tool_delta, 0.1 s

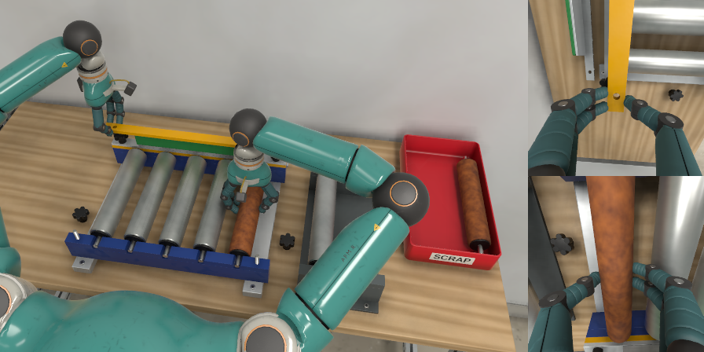R -26 842 667, -1 100 1, -99 -1 15, 40, tips 0 -28 145, 12 28 146, -12 28 146. L -351 766 845, 1 100 4, -16 4 -99, 18, tips 0 18 145, 12 -17 147, -12 -17 146. Base. Camera 920, 1 74 67, 100 -1 0

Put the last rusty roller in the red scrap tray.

R500500497500502500485t500532487i500474492m500474492 L500500500500500500485t500480491i500514495m500514494 B500500500
